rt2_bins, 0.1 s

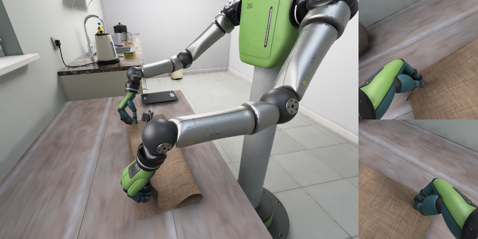R 625 -150 44, -26 42 -87, 96 4 -27, 0, tips 15 39 125, 21 50 125, 5 48 127, -12 63 121, -28 49 110. L 659 257 47, -33 -23 -92, -94 17 29, 0, tips 17 -43 126, 24 -53 126, 4 -48 126, -13 -47 122, -28 -49 109. Camera 705 668 472, -31 -83 -47, -93 37 -4

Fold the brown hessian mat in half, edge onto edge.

0 128 128 128 128 128 128 255 128 128 128 128 128 128 128 128 128 128 128 128 128 128 128 129 128 127 128 128 128 255 128 128 128 128 128 128 128 128 128 128 128 128 128 128 128
